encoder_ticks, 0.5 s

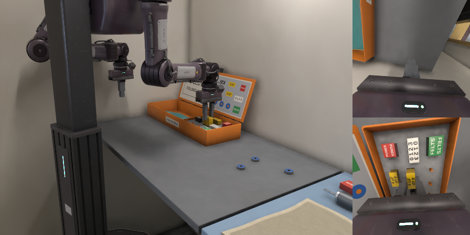R joints -1 -1 -12 89 15 -88 -79, 443 -157 880, 0 0 -100, -97 25 0, 21. L joints -37 13 -15 130 38 -91 67, 255 222 952, 0 0 -100, -100 9 0, 0. Torso joints 913. Base. Camera -625 -993 1278, 69 67 -29, 70 -72 1
2033,2041,1913,3066,2222,1048,1150,21,1622,2196,1879,3530,2475,1015,2812,0,913,0,0,2048

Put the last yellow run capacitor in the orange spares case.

2033,2038,1916,3053,2219,1061,1150,18,1622,2196,1879,3530,2475,1015,2812,3,913,0,0,2048
